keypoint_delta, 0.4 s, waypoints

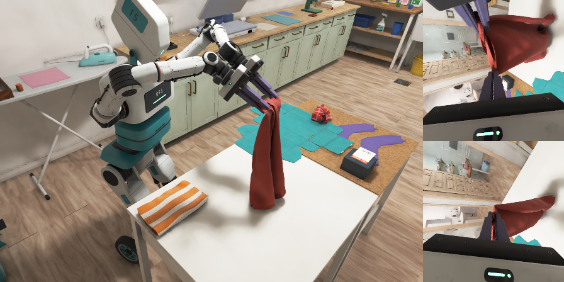R 209 524 935, 80 52 -30, -50 85 15, 9. L 265 535 1049, 73 51 -46, -46 86 23, 4. Base. Camera 1099, 2 59 81, 100 -3 0

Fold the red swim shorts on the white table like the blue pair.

R477504517486527506486517506 L477498516486519508486529508 B500500500
